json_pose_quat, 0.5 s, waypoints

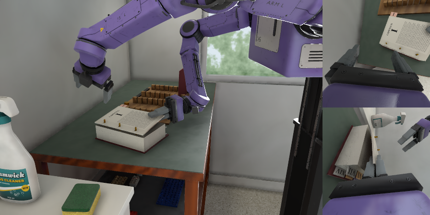R 502 -26 84, 85 50 -13, 8 13 99, 8. L 688 52 209, 21 -62 -76, -87 24 -44, 94. Base. Camera 464 862 436, 1 -94 -34, -100 0 -1
{"right": {"position": [0.502, -0.026, 0.084], "rotation": [0.347, 0.350, 0.666, 0.559], "gripper": 0.008}, "left": {"position": [0.688, 0.052, 0.209], "rotation": [0.085, 0.516, -0.783, 0.337], "gripper": 0.094}, "base": [0.000, 0.000, 0.000]}

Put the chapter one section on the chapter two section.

{"right": {"position": [0.503, -0.026, 0.080], "rotation": [0.347, 0.350, 0.667, 0.558], "gripper": 0.018}}
